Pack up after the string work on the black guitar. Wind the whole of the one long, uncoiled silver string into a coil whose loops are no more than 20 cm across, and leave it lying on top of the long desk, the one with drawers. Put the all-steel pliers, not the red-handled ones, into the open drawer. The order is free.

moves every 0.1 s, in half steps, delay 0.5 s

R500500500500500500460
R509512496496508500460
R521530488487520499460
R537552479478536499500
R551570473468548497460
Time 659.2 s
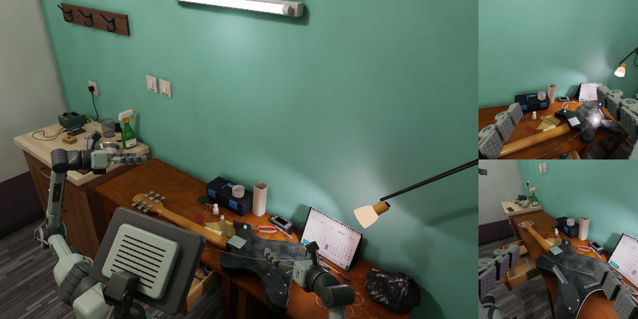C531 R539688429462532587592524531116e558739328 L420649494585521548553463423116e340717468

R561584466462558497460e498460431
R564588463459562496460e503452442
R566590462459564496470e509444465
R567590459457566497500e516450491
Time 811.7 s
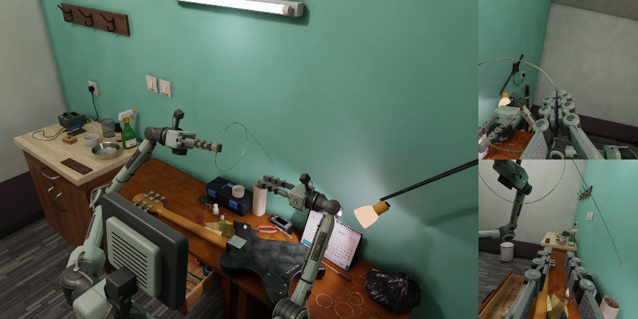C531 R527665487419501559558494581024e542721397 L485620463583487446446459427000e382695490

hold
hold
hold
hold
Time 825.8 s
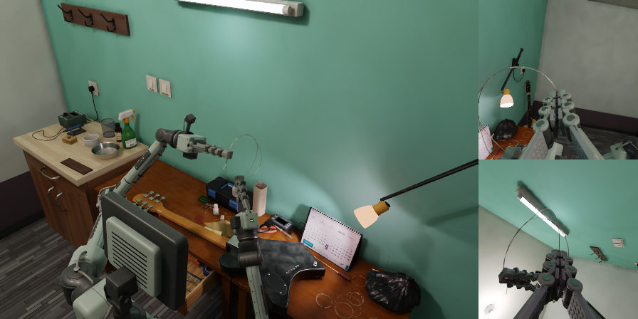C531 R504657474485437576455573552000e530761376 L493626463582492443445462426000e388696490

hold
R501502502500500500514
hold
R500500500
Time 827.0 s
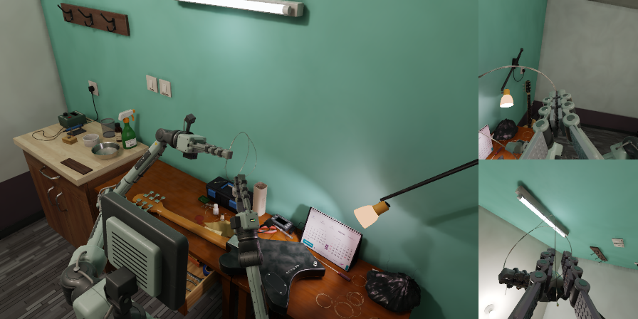C531 R504657474485437576455573552014e530761376 L493626463582492443445462426000e388696490

R503510488 L496484515
R504510489497500500506e499508488 L496486515
R508508494482500499500e511494494
R509506498465500496500e527476502 L500498503
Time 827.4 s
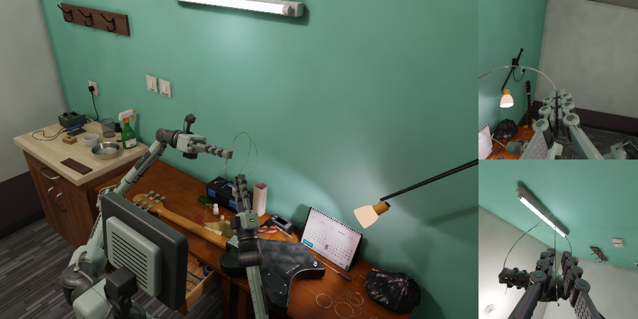C531 R504657474485437576455573552014e530762375 L493625464582492443445462426000e389695490

R510506497448498494500e556446511
R513510498438496494500
R516512498434496492500 L500500500500500503500
R518512497436494491504
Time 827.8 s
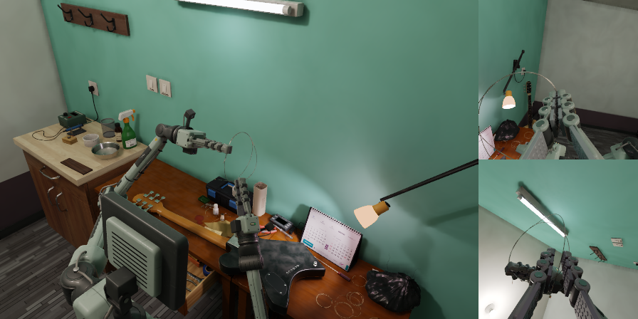C531 R505660472485439578455574549014e530763372 L492622467582492443445462426000e390694490

R519512496450488490500 L499498498497502502500
R519510496466480488500 L499500498495502504500
R521508494485470486500 L499500498498500504500
R520504493502460486500 L497498500498500504500
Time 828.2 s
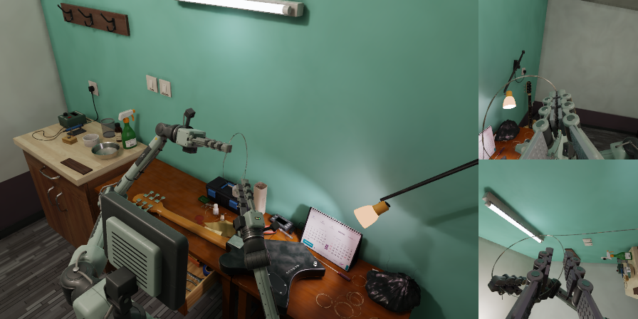C531 R508662471481475595457589516020e545746375 L492622467582492443445462426000e390693490

R520504493520450487500 L499498498498500504500
R521502494532444489500 L500500500496500505500
R521504494534442489500e466528541 L499500498
R518502494536444485500e463510558 L497500500497502502500
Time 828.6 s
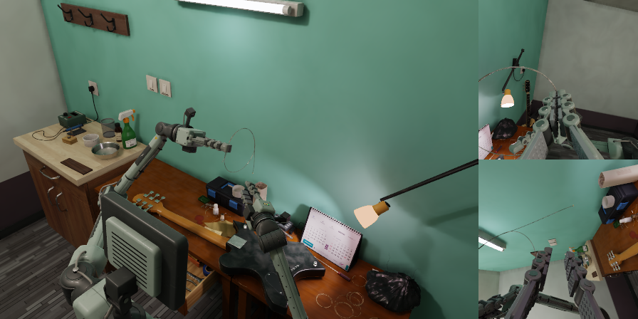C531 R512664470470509595466592481024e555730373 L492622467582493443445459427000e390693490

R518502497538452481500 L497500500497502502500
R519502498539462478500 L500498500498500504500
R520502500542476473500
R521502504546488468500 L499498498
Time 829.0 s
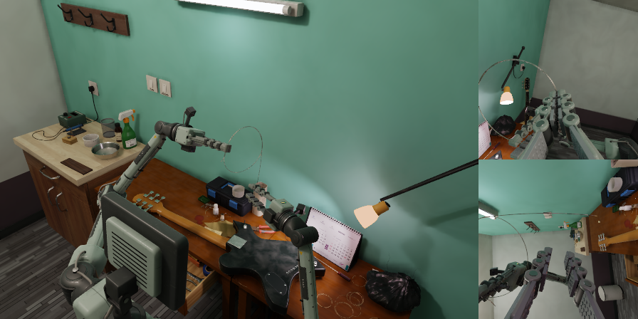C531 R516665469436500577482597486024e551736375 L492622466582495443447456428000e389691490

R523502510551500464500
R522502513554508462500 L500500500
R524502512556512461500
R524502512557514460500e499494506
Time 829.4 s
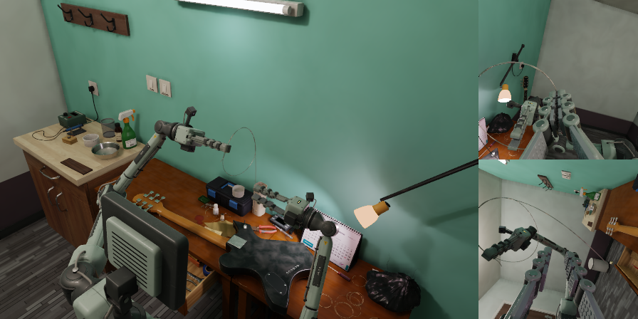C531 R521665468414492550498599511024e547731386 L491622466582496442447453429000e389691490

R525504514557514460500e496498505
R525502514556512461500
R524502512552510463500
R521502512548510467500
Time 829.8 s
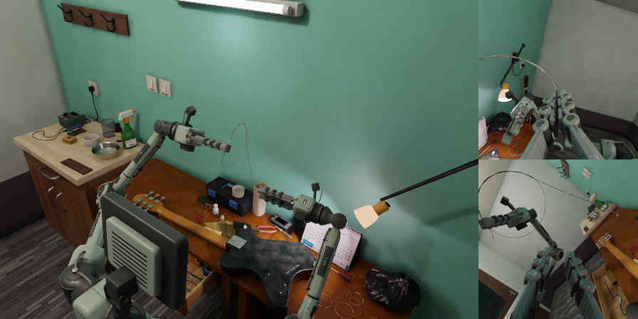C531 R526666470412497548524584548024e547727389 L491622466582496442447453429000e389691490

R516500508538508474500
R511500504525506484500
R505502504512502493500
R501502502
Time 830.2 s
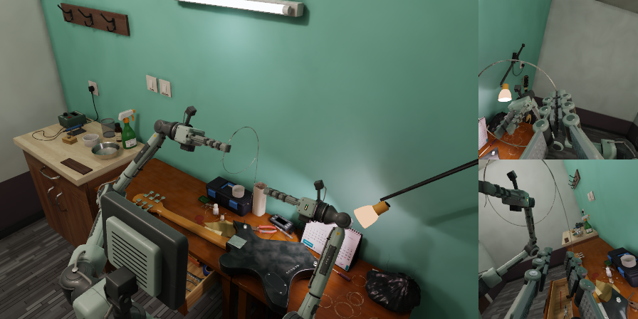C531 R531666473417501556550546573024e547726390 L491622466582496442447453429000e389691490

R500500500500500500500
hold
hold
hold
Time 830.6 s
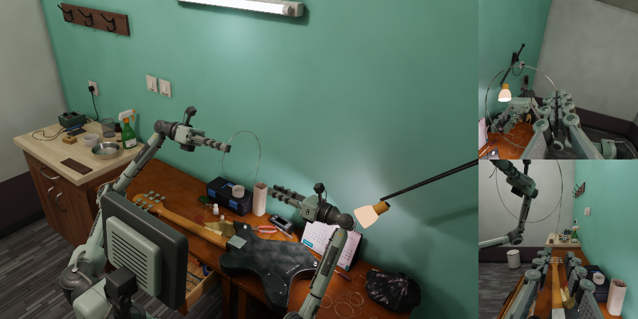C531 R535666474420500560559518579024e547726389 L491622466582496442447453429000e389691490

hold
hold
hold
hold
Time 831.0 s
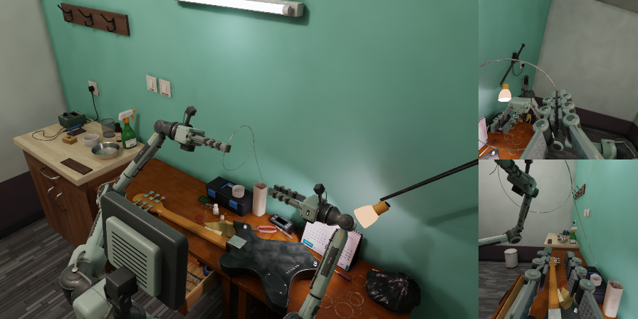C531 R535667474420500560559517579024e547726389 L491622466582496442447453429000e389691490

hold
hold
hold
hold
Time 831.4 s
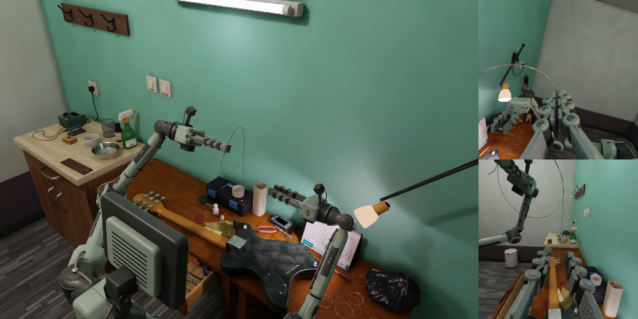C531 R535667474420500560559517579024e547726389 L491622466582496442447453429000e389691490

hold
hold
hold
hold
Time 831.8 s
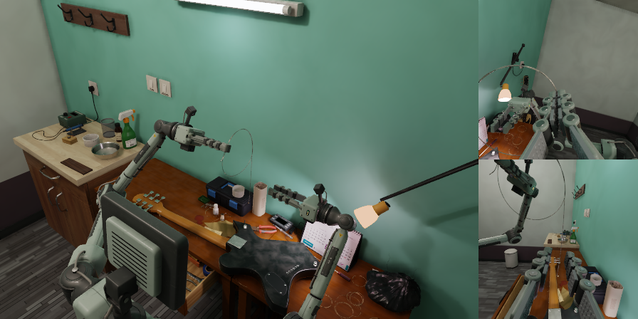C531 R535667474420500560559517579024e547726389 L491622466582496442447453429000e389691490

hold
hold
hold
hold
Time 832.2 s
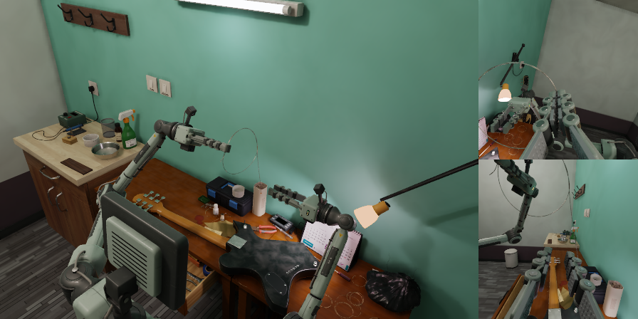C531 R535667474420500560559517579024e547726389 L491622466582496442447453429000e389691490

hold
hold
hold
hold
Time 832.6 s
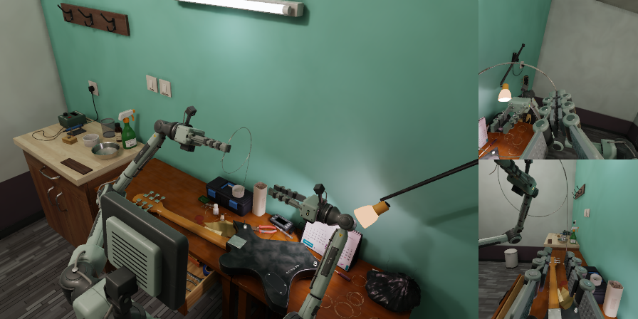C531 R535667474420500560559517579024e547726389 L491622466582496442447453429000e389691490

hold
hold
hold
hold
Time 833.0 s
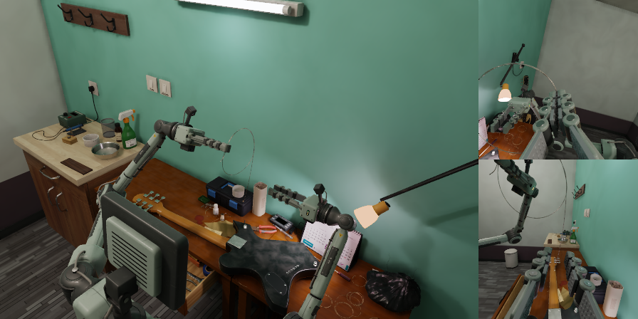C531 R535667474420500560559517579024e547726389 L491622466582496442447453429000e389691490

hold
hold
hold
hold
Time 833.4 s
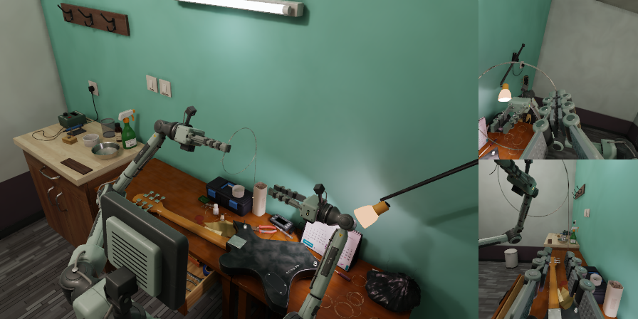C531 R535667474420500560559517579024e547726389 L491622466582496442447453429000e389691490

hold
hold
hold
hold
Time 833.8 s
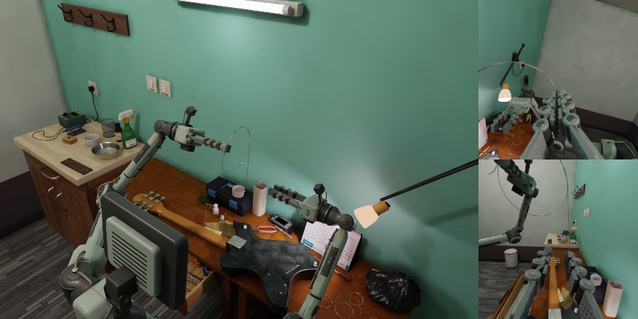C531 R535667474420500560559517579024e547726389 L491622466582496442447453429000e389691490

hold
hold
hold
hold
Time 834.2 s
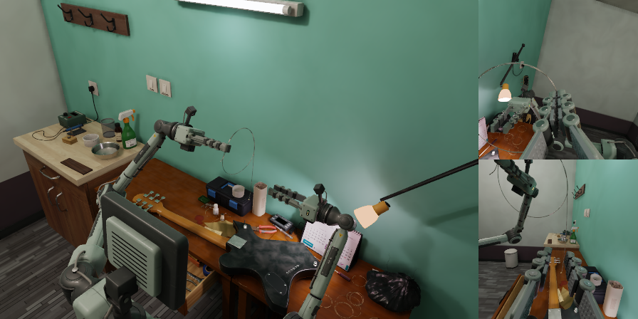C531 R535667474420500560559517579024e547726389 L491622466582496442447453429000e389691490

hold
hold
hold
hold
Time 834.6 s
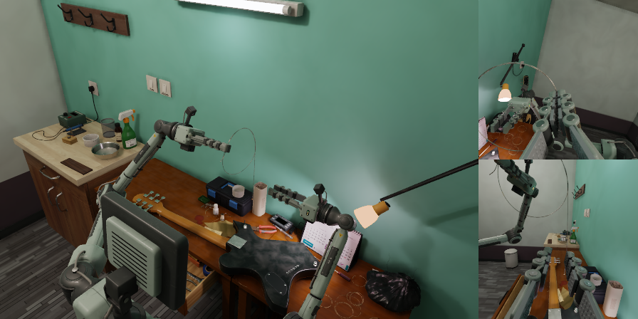C531 R535667474420500560559517579024e547726389 L491622466582496442447453429000e389691490

hold
hold
hold
hold
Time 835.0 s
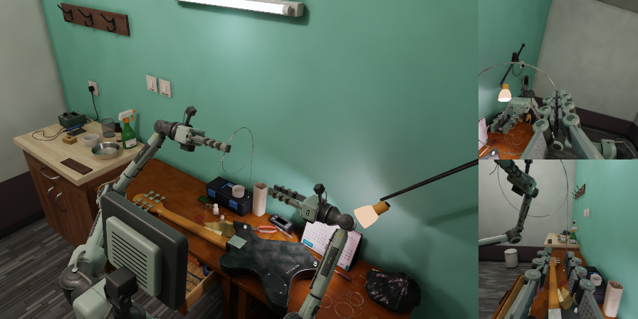C531 R535667474420500560559517579024e547726389 L491622466582496442447453429000e389691490

hold
hold
hold
hold
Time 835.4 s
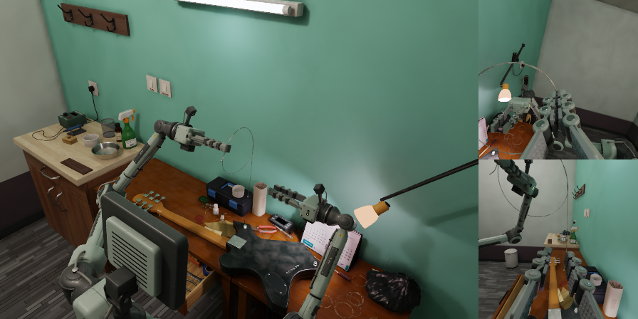C531 R535667474420500560559517579024e547726389 L491622466582496442447453429000e389691490

hold
hold
hold
hold
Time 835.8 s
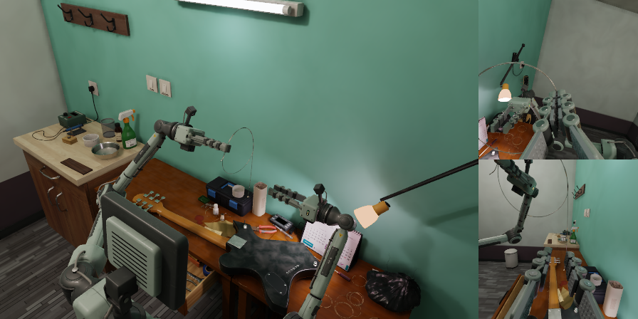C531 R535667474420500560559517579024e547726389 L491622466582496442447453429000e389691490

hold
hold
hold
hold
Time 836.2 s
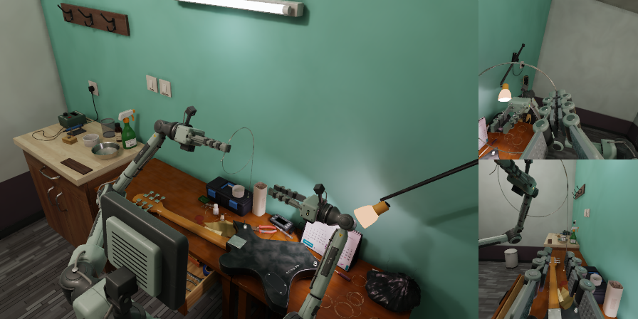C531 R535667474420500560559517579024e547726389 L491622466582496442447453429000e389691490

hold
R486504521506500498500
R468510544514500495500
R454514562520502493500
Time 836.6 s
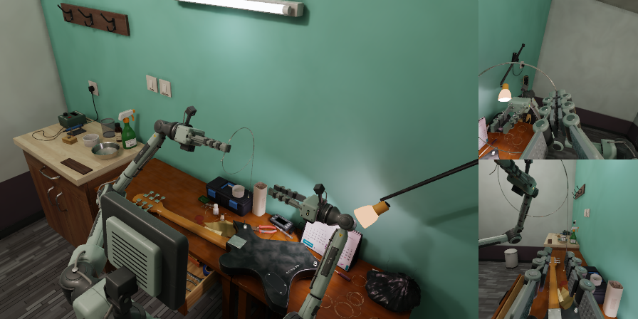C531 R535667474420500560559517579024e547726389 L491622466582496442447453429000e389691490

R450516567522502493500e457514540
R450512560516500495500
R456506548510500497500
R464500535506502498500
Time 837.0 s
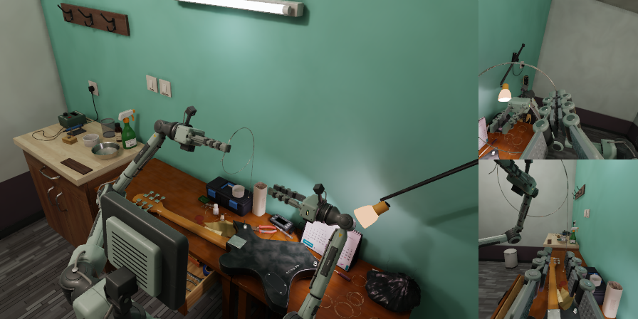C531 R533667477420499560559514579024e545727392 L491622466582496442447453429000e389691490

R469498526
R481498514
hold
hold
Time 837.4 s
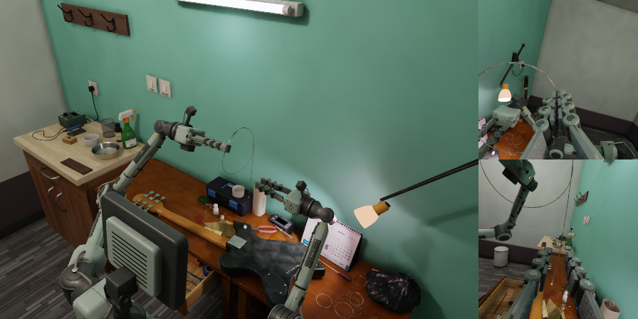C531 R522670491420494559559501580024e537728399 L491622466582496442447453429000e389691490

R502500499500500500476
hold
hold
R500500500
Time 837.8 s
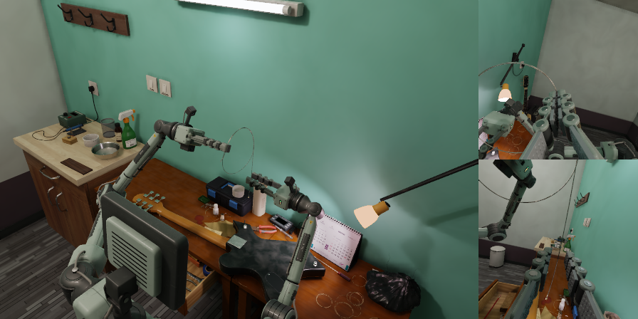C531 R516670495420494560560499580024e535728401 L491622466582496442447453429000e389691490

hold
hold
hold
hold
hold
